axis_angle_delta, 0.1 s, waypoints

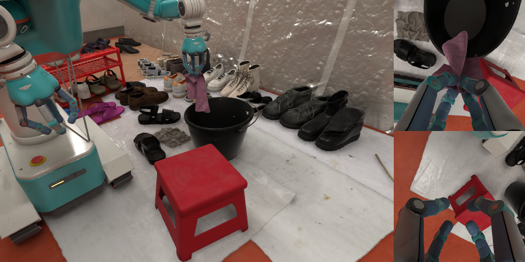R 413 12 462, -2 21 -98, 19 96 20, 36, tips 0 -27 123, 22 0 123, 0 22 123, -22 0 123. L 295 503 414, 5 2 -100, 50 87 4, 1, tips 0 7 125, 10 0 124, 0 -7 123, -9 0 125. Camera 942 -55 740, -63 54 -56, 66 75 -2

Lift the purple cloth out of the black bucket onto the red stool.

right position: -0.4 -0.4 -1.2; rotation: 0.72 0.14 -0.68 17.4; gripper: 3.6; thumb: 0.0 0.2 0.1; index: 0.2 0.0 0.1; middle: 0.0 0.2 0.1; ring: -0.2 0.0 0.1
left position: 1.8 -5.6 7.0; rotation: -0.24 0.65 0.72 3.1; gripper: 0.0; thumb: 0.0 -1.7 -1.0; index: -1.8 0.0 -1.1; middle: 0.0 1.6 -1.0; ring: 2.1 0.0 -1.4
